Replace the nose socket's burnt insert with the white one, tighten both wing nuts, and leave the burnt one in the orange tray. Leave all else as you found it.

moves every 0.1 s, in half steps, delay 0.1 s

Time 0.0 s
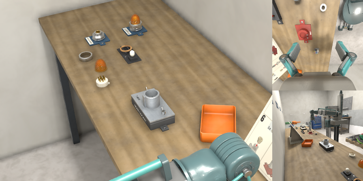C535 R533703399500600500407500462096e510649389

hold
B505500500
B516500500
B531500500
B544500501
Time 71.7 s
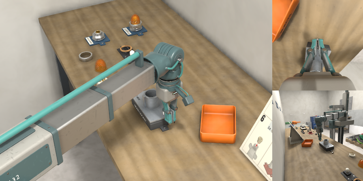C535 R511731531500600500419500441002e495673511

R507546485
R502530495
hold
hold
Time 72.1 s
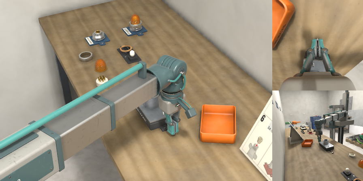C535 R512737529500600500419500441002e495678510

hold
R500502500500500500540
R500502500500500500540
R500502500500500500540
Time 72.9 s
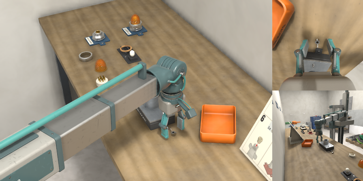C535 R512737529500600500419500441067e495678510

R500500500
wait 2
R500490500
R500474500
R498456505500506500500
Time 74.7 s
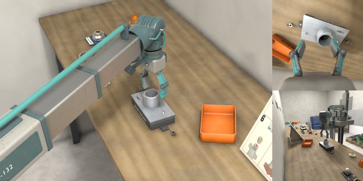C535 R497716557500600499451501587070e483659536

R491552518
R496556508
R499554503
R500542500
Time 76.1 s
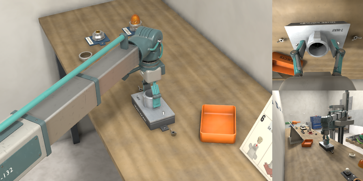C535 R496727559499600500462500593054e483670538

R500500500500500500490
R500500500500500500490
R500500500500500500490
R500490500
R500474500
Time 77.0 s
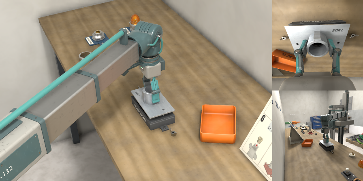C535 R496720559500600500462500593054e483662538

R436456474
R409494464
R396538458
R399566459
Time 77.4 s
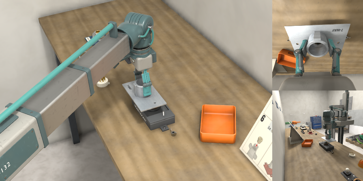C535 R483716554500600500462500593054e471659532

R416574466500500500500
R443570475
R468560486
R485550494
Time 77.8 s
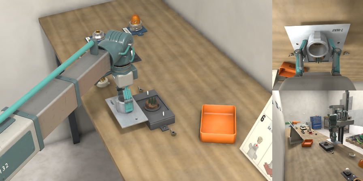C535 R472728549500600500462500593054e460670527

R495542498
R499536498
R499528498
R500516500
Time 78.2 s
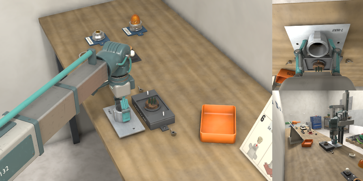C535 R471734549500600500462500593054e460676527

hold
R500500500
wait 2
R500502500500500500516
hold
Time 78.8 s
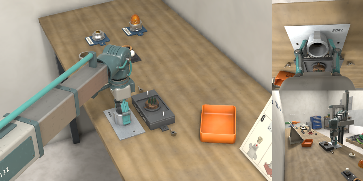C535 R471736549500600500462500593054e460677527

hold
hold
hold
hold
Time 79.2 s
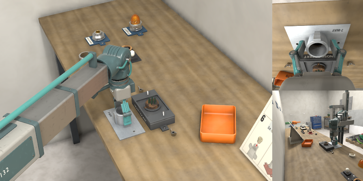C535 R471736549500600500462500593070e460677527

hold
R500498500
R500490500
R500476500
R505460502
R515446506
R536446513
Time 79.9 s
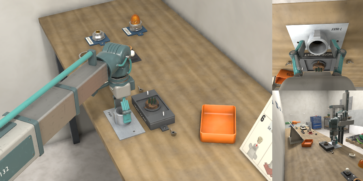C535 R472730549500600500462500593070e460672527

R564450526
R589464537
R604480544
R601500541
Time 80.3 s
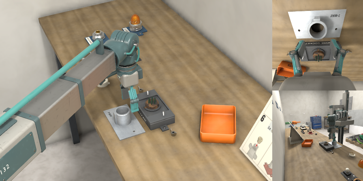C535 R482724553500600500462500593070e472666533

R583520533
R557536523
R532542512
R512538504
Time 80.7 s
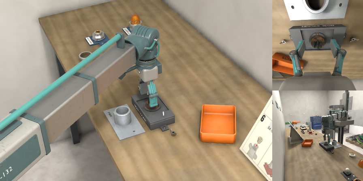C535 R496728559499600500462500593070e483670538

hold
R500510500
hold
hold
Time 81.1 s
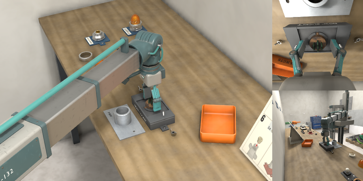C535 R496731559500600500462500593070e483673538

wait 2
R500500500500500500460
R500500500500500500460
R500500500500500500460
R500500500500500500460
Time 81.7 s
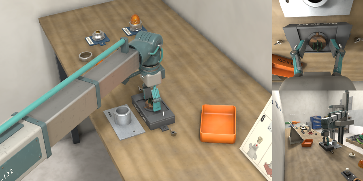C535 R496731559500600500462500593056e483673538

R500500500500500500460
R500500500500500500460
R500500500500500500490
R500500500500500500490
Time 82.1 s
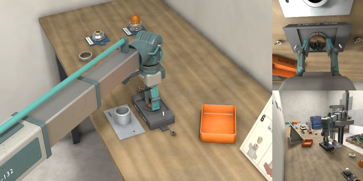C535 R496731559500600500462500593045e483673538

R500490500500500500490
R500470500
R513452494
R536442481
R567444466
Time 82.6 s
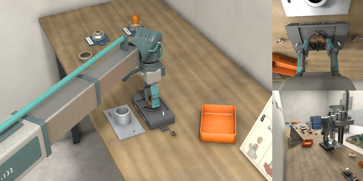C535 R498725558500600500462500593045e484667537

R596454454
R615466446
R625478440
R629486438
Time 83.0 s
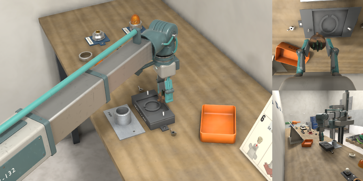C535 R512719551499600500462500593045e500662530

R628492437
R628502437
R626512437
R611522447
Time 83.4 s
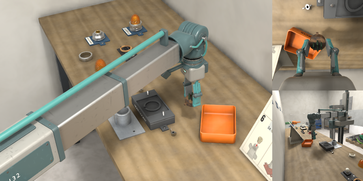C535 R536718539499600500462500593045e519662521

R587532457
R554532473
R529522486
R511510494
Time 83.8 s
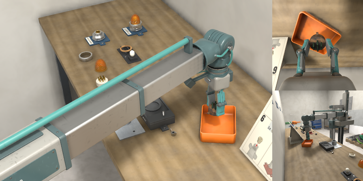C535 R548723534499600500462500593045e530666517

hold
hold
hold
R500522500
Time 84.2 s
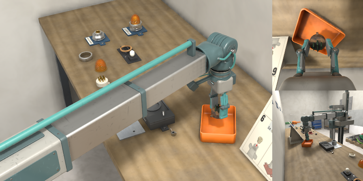C535 R548723534500600500462500593045e530666517

R500544500
R500558500
R500558500
R500554500
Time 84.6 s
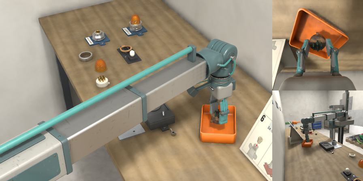C535 R548731534500600500462500593045e530673517

R500544500
R500530500
R500516500
hold
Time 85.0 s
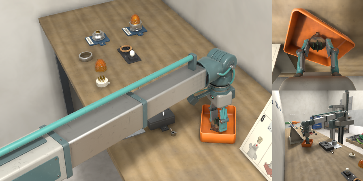C535 R548737534500600500462500593045e530678517

hold
R500502500500500500521
hold
hold
hold
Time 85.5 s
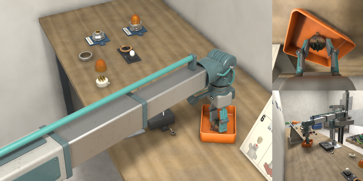C535 R548738534500600500462500593060e530679517

hold
hold
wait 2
R500488500
R500472500
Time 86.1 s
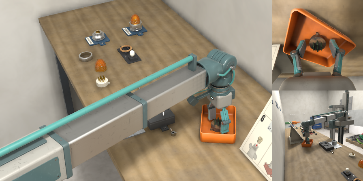C535 R548737534500600500462500593066e530678517

R497454503
R490442508
R468442524500484500500
R439448544500452500500
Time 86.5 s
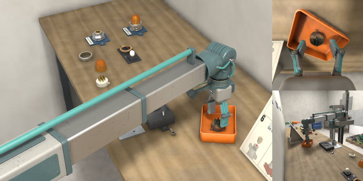C535 R546727536500600500458500591066e529671518

R412460564500422500500
R398470578500404500500
R391478582500400500500
R388482585500402500500
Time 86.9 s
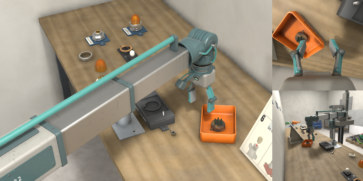C535 R529722548500600500418500557066e515666528

R386488586500406500500
R384490587500410500500
R384494587500414500500
R384494587501418502500
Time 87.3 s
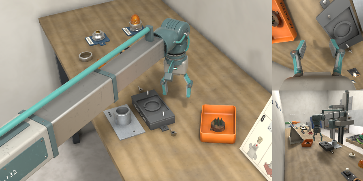C535 R512721561500600500401501515066e497664541

R386496586501418502500
R386498586501420502500
R385500584500420500500
R383502585500418500500
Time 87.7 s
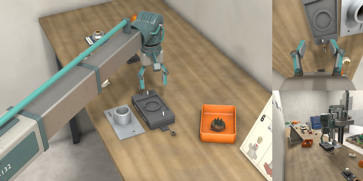C535 R493720575500600500405500469066e481663554

R384504587500416500500
R386506586501414502500
R386508586501412502500
R386512586501406502500
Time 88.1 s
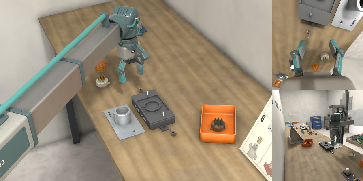C535 R474721590500600499431500428066e464664567

R386516586500396500500
R387520583502386499500
R401526574502398499500
R421532559501434502500
